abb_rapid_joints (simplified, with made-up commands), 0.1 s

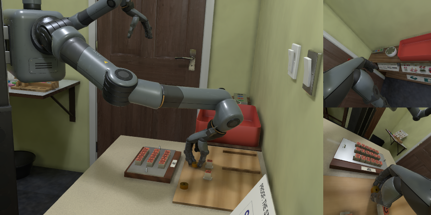R joints 20 60 -14 63 97 -98 -112, 454 -506 28, 0 0 -100, -20 98 0, 18, tips 17 30 123, 25 65 124, 6 64 125, -13 40 64. L joints 67 59 -37 116 62 -98 60, 588 148 413, 0 0 -100, -100 0 0, 96, tips 17 13 122, 29 -106 123, 6 -107 125, -18 -107 121. Torso joints 669. Camera -250 -1318 506, 54 80 -26, 83 -55 5
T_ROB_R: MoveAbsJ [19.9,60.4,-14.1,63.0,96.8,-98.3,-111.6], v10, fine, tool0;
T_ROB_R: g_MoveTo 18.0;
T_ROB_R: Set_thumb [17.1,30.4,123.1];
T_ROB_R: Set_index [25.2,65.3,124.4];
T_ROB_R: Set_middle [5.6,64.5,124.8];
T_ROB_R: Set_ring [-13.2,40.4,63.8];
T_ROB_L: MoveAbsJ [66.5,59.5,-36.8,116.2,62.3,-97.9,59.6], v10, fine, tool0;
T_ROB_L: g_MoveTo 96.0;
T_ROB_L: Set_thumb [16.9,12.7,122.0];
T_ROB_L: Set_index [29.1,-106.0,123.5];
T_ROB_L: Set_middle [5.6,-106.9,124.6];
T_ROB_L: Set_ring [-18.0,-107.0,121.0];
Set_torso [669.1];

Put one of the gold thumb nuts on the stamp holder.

T_ROB_R: MoveAbsJ [18.7,62.2,-12.4,66.4,98.2,-99.4,-109.4], v150, fine, tool0;
T_ROB_R: g_MoveTo 3.3;
T_ROB_R: Set_thumb [17.7,40.9,120.5];
T_ROB_R: Set_index [25.2,59.7,122.7];
T_ROB_R: Set_middle [5.6,58.7,122.9];
T_ROB_R: Set_ring [-13.2,40.4,60.8];
T_ROB_L: MoveAbsJ [66.5,59.5,-36.7,116.3,62.3,-97.9,59.7], v10, fine, tool0;
